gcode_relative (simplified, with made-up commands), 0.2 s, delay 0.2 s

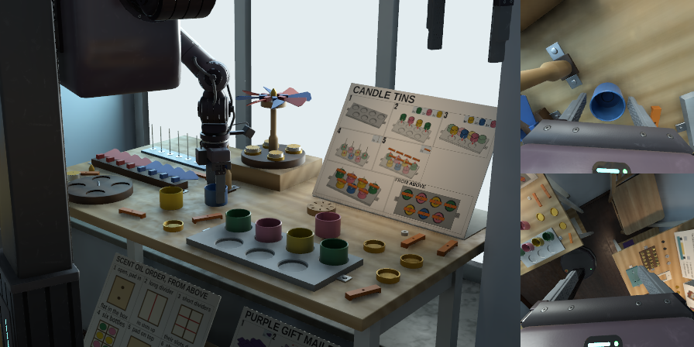R 393 -472 495, 0 0 -100, 0 -100 0, 110. L 404 354 27, 0 0 -100, -18 -98 0, 74. Base. Camera -372 -1287 665, 46 83 -31, 88 -48 0

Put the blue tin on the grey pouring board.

T2 G91 G1 X0.7 Y-0.1 Z0.2 A0.0 B0.1 C0.0 S52.2
